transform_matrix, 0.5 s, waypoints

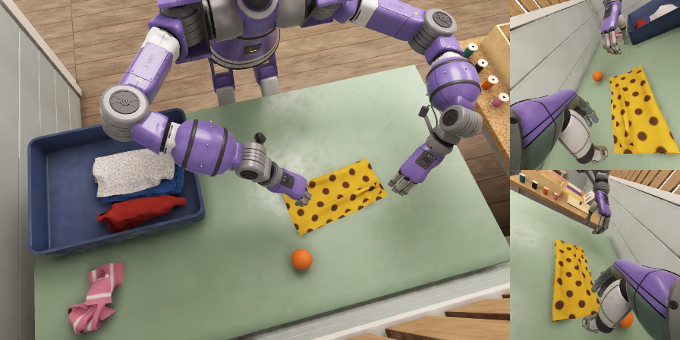R 506 -13 133, 0 0 -100, 48 88 0, 44, tips 15 18 124, 21 76 125, 4 76 125, -13 77 121. L 542 305 133, 0 0 -100, -57 82 0, 44, tips 15 -17 124, 21 -76 125, 4 -76 125, -12 -77 122. Base. Camera 766 -184 1040, -36 10 -93, 25 97 1
right matrix: -0.880 0.475 -0.003 0.506 0.475 0.880 0.005 -0.013 0.005 0.003 -1.000 0.133; gripper: 0.044; thumb: 0.015 0.018 0.124; index: 0.021 0.076 0.125; middle: 0.004 0.076 0.125; ring: -0.013 0.077 0.121
left matrix: -0.825 -0.565 0.003 0.542 -0.565 0.825 -0.003 0.305 -0.001 -0.005 -1.000 0.133; gripper: 0.044; thumb: 0.015 -0.017 0.124; index: 0.021 -0.076 0.125; middle: 0.004 -0.076 0.125; ring: -0.012 -0.077 0.122
base: 0.000 0.000 0.000

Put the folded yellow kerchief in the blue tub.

right matrix: -0.996 -0.092 -0.002 0.465 -0.092 0.996 0.000 0.127 0.002 0.000 -1.000 0.071
left matrix: -0.981 -0.196 0.001 0.561 -0.196 0.981 -0.004 0.177 -0.001 -0.004 -1.000 0.072; index: 0.021 -0.076 0.126
